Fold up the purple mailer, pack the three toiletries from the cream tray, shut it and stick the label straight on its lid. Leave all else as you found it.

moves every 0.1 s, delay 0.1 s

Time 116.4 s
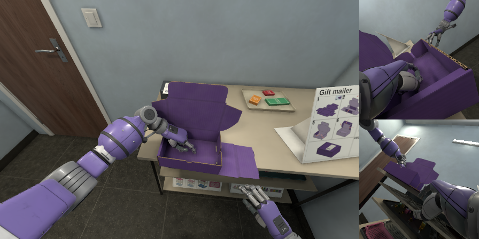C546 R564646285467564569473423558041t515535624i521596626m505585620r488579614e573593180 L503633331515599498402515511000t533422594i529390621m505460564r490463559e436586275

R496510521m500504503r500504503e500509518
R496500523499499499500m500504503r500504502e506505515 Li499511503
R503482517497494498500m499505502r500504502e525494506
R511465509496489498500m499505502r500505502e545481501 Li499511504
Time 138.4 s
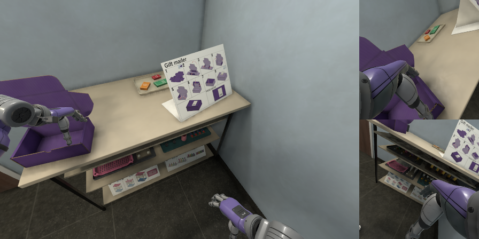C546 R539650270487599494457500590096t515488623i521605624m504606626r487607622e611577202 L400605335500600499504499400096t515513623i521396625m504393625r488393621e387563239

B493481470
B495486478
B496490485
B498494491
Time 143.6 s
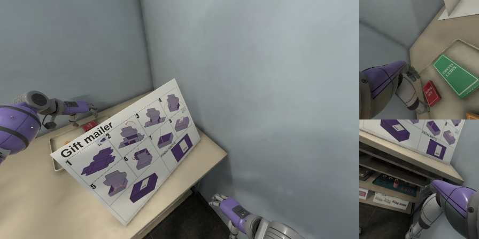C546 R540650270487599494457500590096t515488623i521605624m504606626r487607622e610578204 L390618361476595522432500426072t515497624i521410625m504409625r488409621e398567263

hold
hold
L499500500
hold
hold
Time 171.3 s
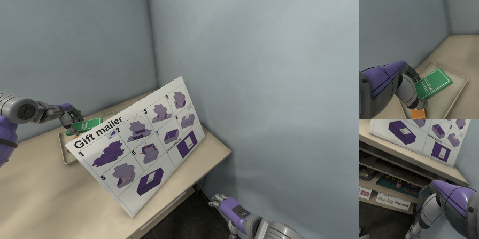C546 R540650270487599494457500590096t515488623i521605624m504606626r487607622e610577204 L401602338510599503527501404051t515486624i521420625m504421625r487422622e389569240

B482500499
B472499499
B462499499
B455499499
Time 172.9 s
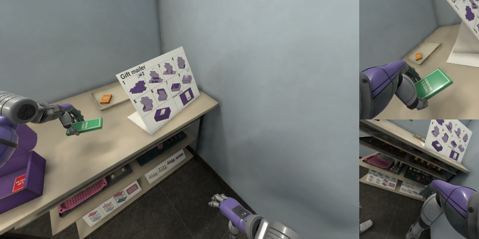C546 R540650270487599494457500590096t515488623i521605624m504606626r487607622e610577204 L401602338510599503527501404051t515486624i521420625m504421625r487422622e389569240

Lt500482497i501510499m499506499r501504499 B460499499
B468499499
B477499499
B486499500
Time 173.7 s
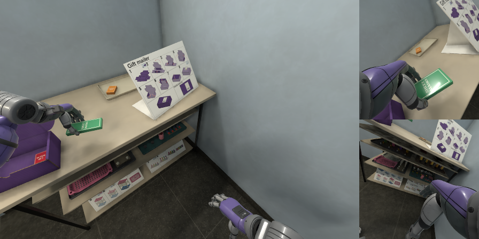C546 R540650270487599494457500590096t515488623i521605624m504606626r487607622e610578204 L401602338510599503527501404051t515487624i522420626m503421625r488422621e389569240

hold
hold
hold
hold
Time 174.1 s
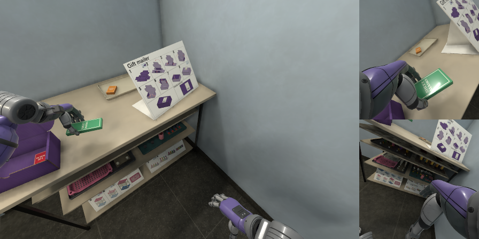C546 R540650270487599494457500590096t515488623i521605624m504606626r487607622e610577204 L401602338510599503527501404051t515487624i522420626m503421625r488422621e389569240

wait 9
L481500489500498500500
L463500478500496500500
L455500474500495500500
L454500474500495500500
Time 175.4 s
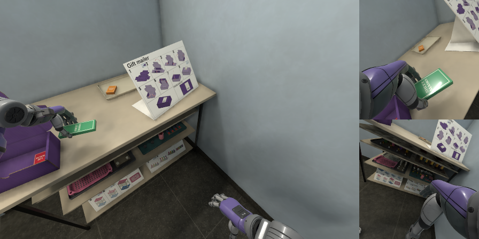C546 R540650270487599494457500590096t515488623i521605624m504606626r487607622e610577204 L394602333510599504530501404051t515487624i522420626m503421625r488422621e387567234

L455500475500496500500
L455500474499495500500t501482498i499509499r500502500
L456499475499495500500
L455500474500495500500
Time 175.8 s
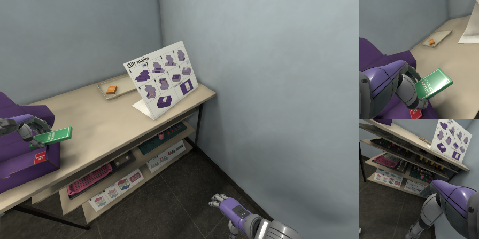C546 R540650270487599494457500590096t515488623i521605624m504606626r487607622e610577204 L374602322510599505536501407051t515487624i521420625m503421625r488422621e386567224

L456500475500495501500
L456501475499495501500
L457502477499496500500
L456504479500496500500
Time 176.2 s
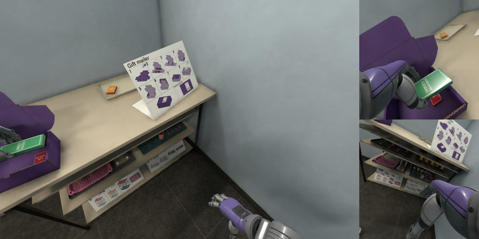C546 R540650270487599494457500590096t515488623i521605624m504606626r487607622e610577204 L353602310510599505544500410051t515487624i521420625m503421625r488422621e386567218

L457512489
L460522498
L475532503
L490538504
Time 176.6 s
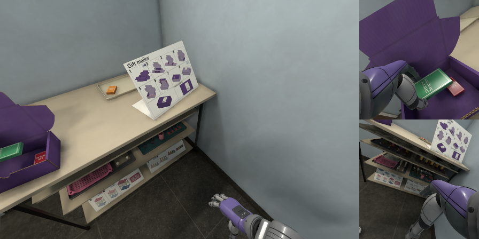C546 R540650270487599494457500590096t515488623i521605624m504606626r487607622e610577204 L337607306510599506546500411051t515487624i521420625m503421625r488422621e385565221

L499538503
L500531503500500501500
L500525502
L500518501
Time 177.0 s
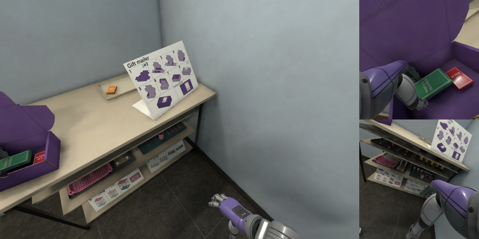C546 R540650270487599494457500590096t515488623i521605624m504606626r487607622e610577204 L334623307510599505546500411051t515487625i521420625m503421625r488422621e387569226

L500510500
Lt500482497m501505499
hold
hold
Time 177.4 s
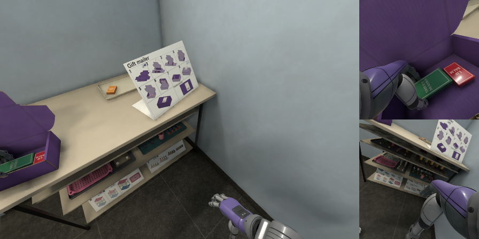C546 R540650270487599494457500590096t515488623i521605624m504606626r487607622e610577204 L334627307509599506546501411051t515487624i521420625m504421625r488422621e388570228

hold
Lt500486498i500507499m500504499
L500500499t500495500i500502500m500501500r500501500
Lt500501500i500499500m500499500r500499500
L501498499t500501500i500499500m500499500
L501491499t500502500i500498500m500498500r500498500
L501480500t500502500i500498500m500498500r500497500
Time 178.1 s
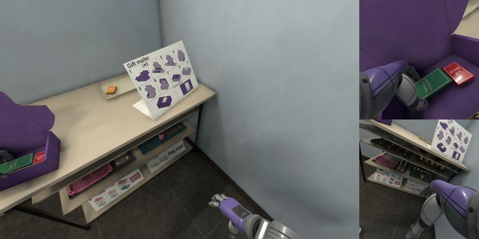C546 R540650270487599494457500590096t515488623i521605624m504606626r487607622e610577204 L334627307509599505546500411054t515488624i521418625m504419625r488421622e388570227

L502465498t500505500i500495500m500495500r500493500
L506454496t500504500i500496500
L517454495500503501500
L530463498499506501500
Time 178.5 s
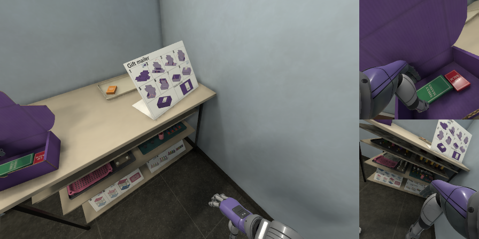C546 R540650270487599494457500590096t515488623i521605624m504606626r487607622e610577204 L336611305509599506546501411064t515493624i521414625m504415625r488414622e386566220

L540477506499508501500
L547487515499509502500
L548496522499510502500
L548500526499510501500
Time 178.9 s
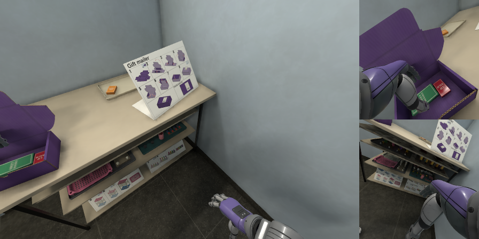C546 R540650270487599494457500590096t515488623i521605624m504606626r487607622e610577204 L351602308506600504536501407064t515493624i521414625m504414625r488414622e386566217

L548501528499510501500
L548502528499509502500
L549501528500509502500
L548501527500510502500
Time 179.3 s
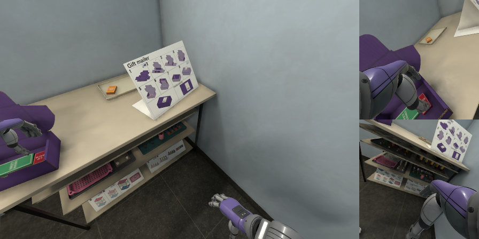C546 R540650270487599494457500590096t515488623i521605624m504606626r487607622e610578204 L372602320503600501523500403064t515493624i521414625m504414625r488414622e385565222

L548502528500510502500
L544501526500508501500
L528500516500505500500
L510500505
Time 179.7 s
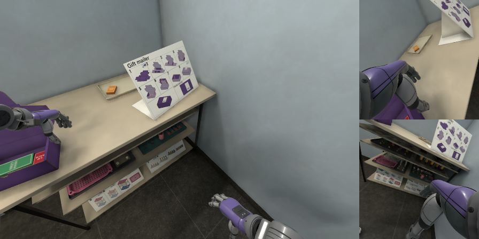C546 R540650270487599494457500590096t515488623i521605624m504606626r487607622e610578204 L392603331500600500509500400064t515493624i521414625m504414625r488414622e384562233

hold
hold
hold
hold
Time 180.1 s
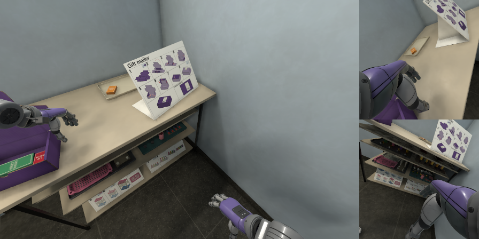C546 R540650270487599494457500590096t515488623i521605624m504606626r487607622e610578204 L395603333500600500508500400064t515493624i521414625m504414625r488414622e384562235

hold
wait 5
B505500500
B513500501
B523499501
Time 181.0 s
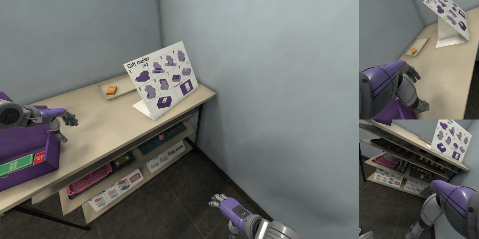C546 R540650270487599494457500590096t515488623i521605624m504606626r487607622e610578204 L395603333500600500508500400064t515493624i521414625m504414625r488414622e384562235

B533499501
B542498501
B549498502
B555498502
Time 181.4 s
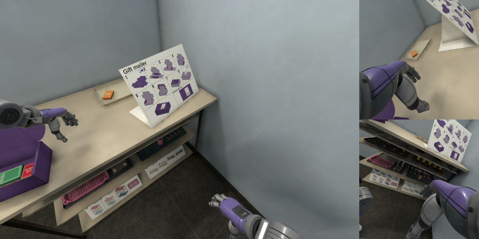C546 R540650270487599494457500590096t515488623i521605624m504606626r487607622e609578201 L395603333500600500508500400064t515493624i521414625m504414625r488414622e384562233

L500500501 B561498503
B565498503
B567498503
B568498502
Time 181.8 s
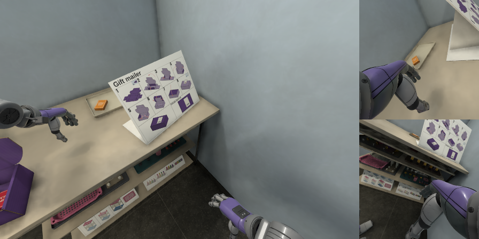C546 R540650270487599494457500590096t515488623i521605624m504606626r487607622e609577200 L395603333500600500508500400064t515493624i521414625m504414625r488414622e384562231

B568498502
B567498503
B563498503
B559498502
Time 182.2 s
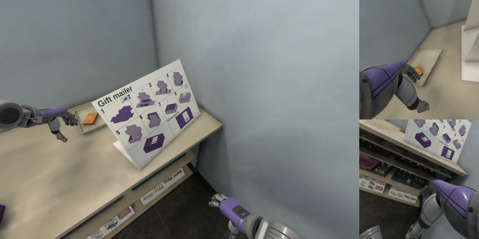C546 R540650270487599494457500590096t515488623i521605624m504606626r487607622e609577200 L395603333500600500508500400064t515493624i521414625m504414625r488414622e384562231

B552498502
B545498502
B536498501
B527499501
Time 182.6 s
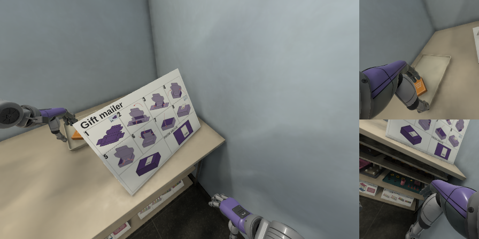C546 R540650270487599494457500590096t515488623i521605624m504606626r487607622e609577201 L395603332500600500508500400064t515493624i521414625m504414625r488414622e384562232

B517500501
B508500500
hold
hold
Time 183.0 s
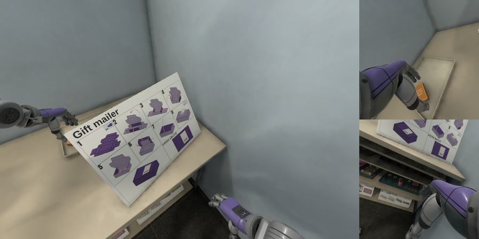C546 R540650270487599494457500590096t515488623i521605624m504606626r487607622e610577204 L395603333500600500508500400064t515493624i521414625m504414625r488414622e384562235

hold
hold
hold
hold
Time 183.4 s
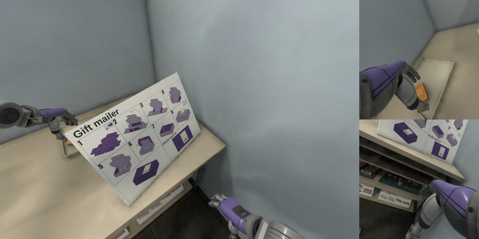C546 R540650270487599494457500590096t515488623i521605624m504606626r487607622e610577204 L395603333500600500508500400064t515493624i521414625m504414625r488414622e384562235

hold
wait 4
L495507506t500505500i500495500m500494500r500494500
L490514512t500511500i500489500m500488500r500489500
L488518514t500512500i500488500m500488500r500488500
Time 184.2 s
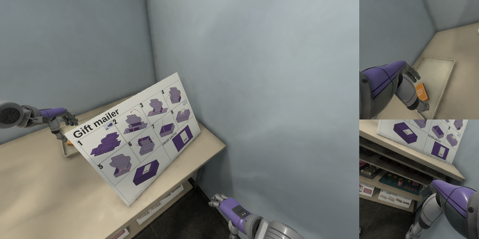C546 R540650270487599494457500590096t515488623i521605624m504606626r487607622e610578204 L394604334500600500508500400066t515494624i521412626m504413626r488412622e384562236

L488517514
L489517513
L489517514
L488517513
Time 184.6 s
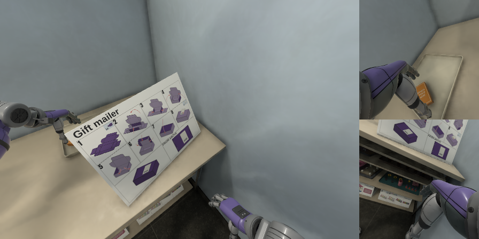C546 R540650270487599494457500590096t515488623i521605624m504606626r487607622e610577204 L388613340501600500507500400090t515506624i521400625m504401626r488400622e388567243

L488515513
L494509508
hold
hold
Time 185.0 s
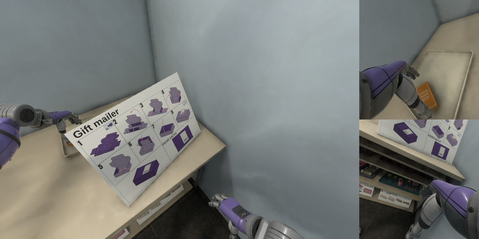C546 R540650270487599494457500590096t515488623i521605624m504606626r487607622e610577204 L385618345501600500507500400090t515506624i521400625m504401626r488400622e390568246

hold
L499500500
hold
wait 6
L500512500
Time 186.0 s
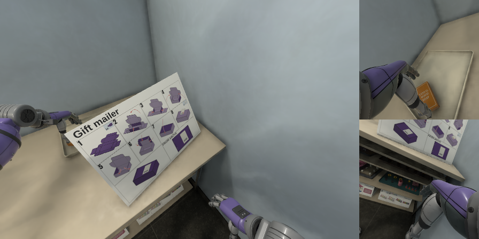C546 R540650270487599494457500590096t515488623i521605624m504606626r487607622e610577204 L384618345500600500508500400090t515506624i521400625m504401626r488400622e390568246

L499522500
L499524500
L499517500
L500510500
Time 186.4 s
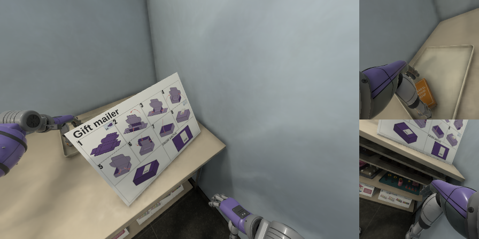C546 R540650270487599494457500590096t515488623i521605624m504606626r487607622e610577204 L384625345500600500508500400090t515506624i521400625m504401626r488400622e392571247

hold
hold
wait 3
L500500499
L500500498
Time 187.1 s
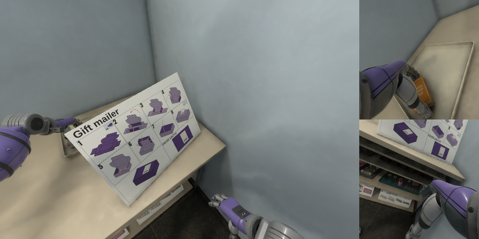C546 R540650270487599494457500590096t515488623i521605624m504606626r487607622e610577204 L384627345500600500508500400090t515506624i521400625m504401626r488400622e393572247

hold
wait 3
Lt500497500i500502500m500502500r500503500
Lt500492500i500508500m500508500r500508500
Lt500489500i500511500m500511500r500512500
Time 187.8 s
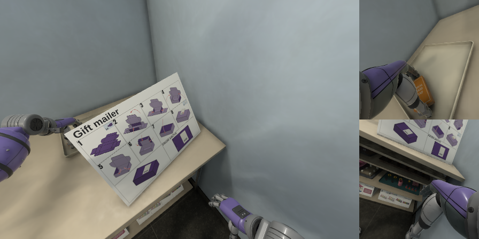C546 R540650270487599494457500590096t515488623i521605624m504606626r487607622e610577204 L384627344500600500508500400087t515504625i521402626m504402626r488402622e393572247

Lt500499500i501500500m500500499r500505500
Lt500491500i500504500m500502499r500504500
Lt500482500i500508500m500504499
Lt501475499i499514500m500507500r500503500
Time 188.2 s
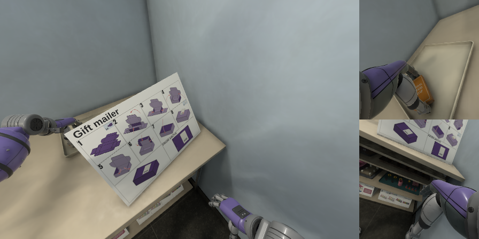C546 R540650270487599494457500590096t515488623i521605624m504606626r487607622e610577204 L384627344500600500508500400073t515497625i521409626m504408625r488409622e393572247

Lr500504500
Lt500476498i500514500m500508500
Li500514500
hold
hold
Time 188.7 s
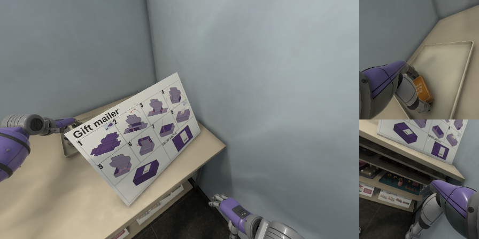C546 R540650270487599494457500590096t515488623i521605624m504606626r487607622e610577204 L384627344500600500508500400071t516495625i521410625m504410625r487410622e393572247

L500498500
L500489500
L500478500500501501500
L503467497500503500500
L507461492500506500500
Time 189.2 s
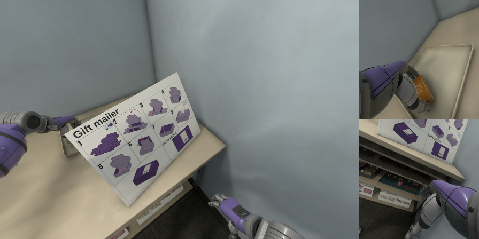C546 R540650270487599494457500590096t515488623i521605624m504606626r487607622e610577204 L384623344500600500507500400071t516495625i521410625m504410625r487410622e391570246

L514468485500511500500
L521477478500516500500
L524482475499518500500
L524482475499519499500
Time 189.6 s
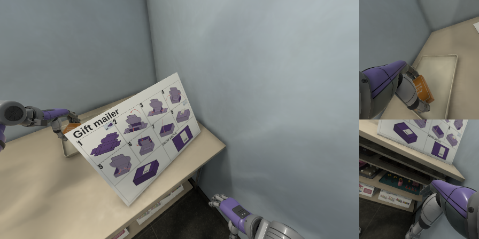C546 R540650270487599494457500590096t515488623i521605624m504606626r487607622e610577204 L390609338499600500491500400071t516495625i521410625m504410625r487410622e385563240

L525482475500519499500
L523483476500518499500
L514490485499511500500
L504497495499504500500t498477498r501504500
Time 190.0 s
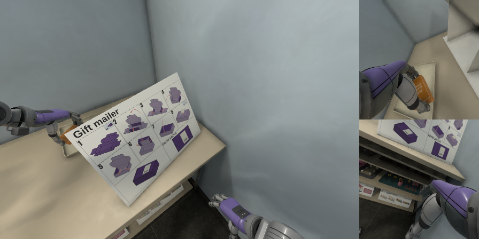C546 R540650270487599494457500590096t515488623i521605624m504606626r487607622e610577204 L401601327500600501464500407071t516495625i521410625m504410625r487410622e382557232

hold
hold
hold
hold
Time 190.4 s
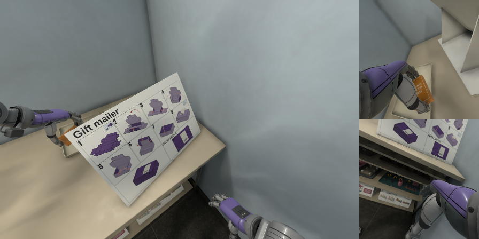C546 R540650270487599494457500590096t515488623i521605624m504606626r487607622e610577204 L402601326500600500461500408071t514496624i521410626m504410625r488410622e381557232

Lt501476499
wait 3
B497500500
B490500501
B480500501
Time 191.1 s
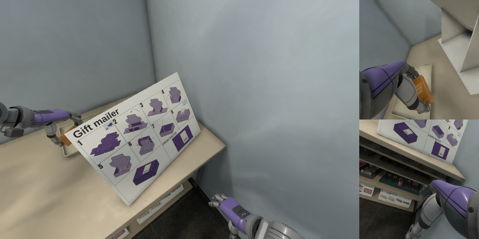C546 R539650269487599494457500590096t515488623i521605624m504606626r487607622e610577203 L402601326500600499461499408071t515496625i521410626m504410625r488410622e381557231

B470500502
B461500503
B453501503
B446501503
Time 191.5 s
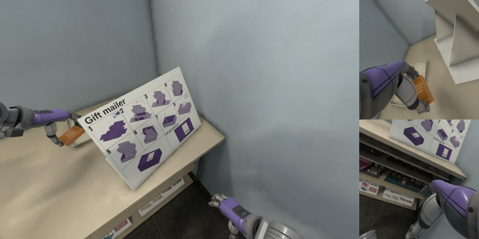C546 R539650270487599494457500590096t515488623i521605624m504606626r487607622e610577204 L402601326500600500461499408071t515496625i521410626m504410625r488410622e381557231

B441500504
B438500504
B434500504
B431500505
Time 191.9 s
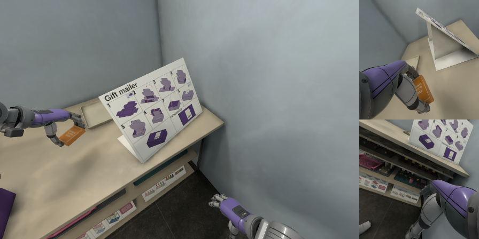C546 R539650270487599494457500590096t515488623i521605624m504606626r487607622e610577207 L402601326500600500461500408071t515496625i521410626m504410625r488410622e382557235

B431500505
B433501504
B436501504
B440500504
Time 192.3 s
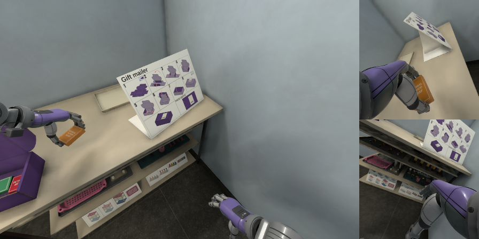C546 R540650270487599494457500590096t515488623i521605624m504606626r487607622e610578208 L402601326500600500461500408071t515496625i521410626m504410625r488410622e382557236

B447500504
B453500503
B461500502
Lt502476498r500504500 B470500502
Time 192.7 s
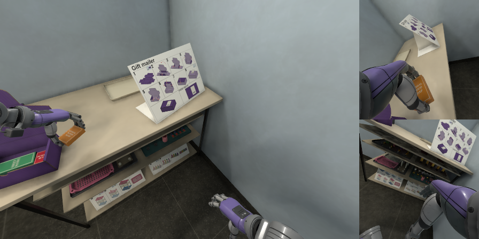C546 R540650270487599494457500590096t515488623i521605624m504606626r487607622e610578206 L402601326500600500461500408071t515496625i521410626m504410625r488410622e382557234

B478501502
B488501501
hold
B501502502
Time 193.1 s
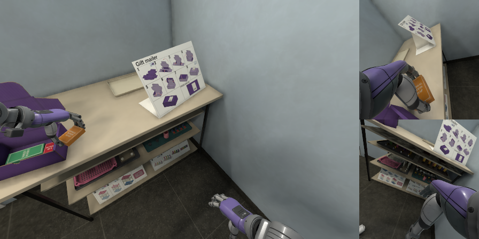C546 R540650270487599494457500590096t515488623i521605624m504606626r487607622e610578205 L402601326500600500461500408071t516496625i521410625m504410625r487410622e382557232

B502506504
B501510506
Lt499476498r500504500 B500513509
B501516511
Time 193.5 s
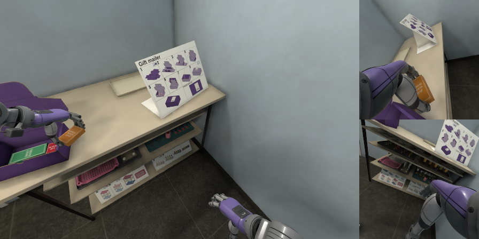C546 R539650270487599494457500590096t515488623i521605624m504606626r487607622e610577203 L402601326500600500461500408071t516495625i521410625m504410625r487410622e382557232

B502519513
B502522515
B502524517
B502527518
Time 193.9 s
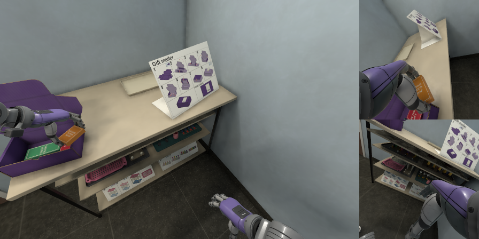C546 R539650270487599494457500590096t515488623i521605624m504606626r487607622e611577203 L401601326500600500461500408071t516496625i521410625m504410625r487410622e383557232

B503529520
B503531522
B503534523
B503535524
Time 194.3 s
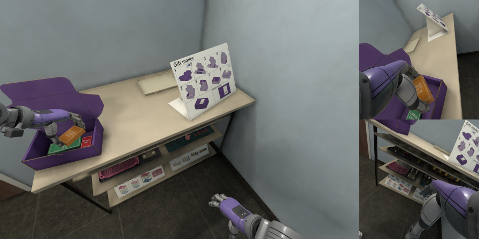C546 R539650270487599494457500590096t515488623i521605624m504606626r487607622e611577203 L402601326500600500461500408071t516496625i521410625m504410625r487410622e383557232

B504537525
B504537525
B503539526
Lt498476498 B503539527
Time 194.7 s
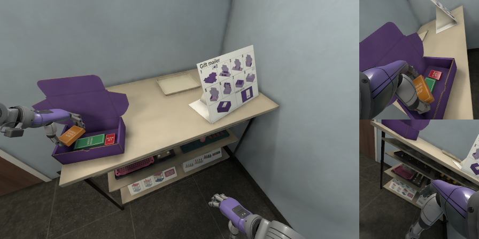C546 R539650270487599494457500590096t515488623i521605624m504606626r487607622e611577202 L402601326500600500461500408071t516496625i521410625m504410625r487410622e384557232

B503539528
B504539527
B504539526
B504539527
